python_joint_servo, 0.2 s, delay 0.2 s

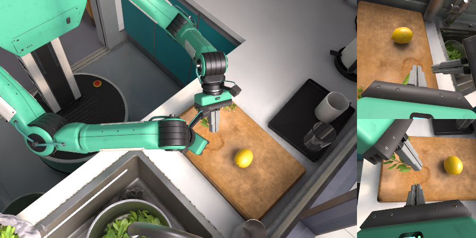R joints 60 -5 -41 61 -124 85 -54, 715 136 90, 8 54 -84, 98 10 15, 2. L joints 41 29 -27 97 -134 80 16, 719 201 95, 54 -35 -77, -33 -92 19, 1. Torso joints 578. Camera 908 -222 935, -30 38 -88, 69 72 7
right.servo_j([1.049, -0.090, -0.721, 1.061, -2.167, 1.475, -0.947])
right.gripper.move(0.002)
left.servo_j([0.720, 0.500, -0.474, 1.701, -2.331, 1.398, 0.287])
left.gripper.move(0.001)
torso.move(0.578)

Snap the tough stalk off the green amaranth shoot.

right.servo_j([1.121, -0.184, -0.763, 0.818, -2.193, 1.490, -0.876])
right.gripper.move(0.000)
left.servo_j([0.698, 0.529, -0.545, 1.657, -2.465, 1.290, 0.203])
left.gripper.move(0.000)
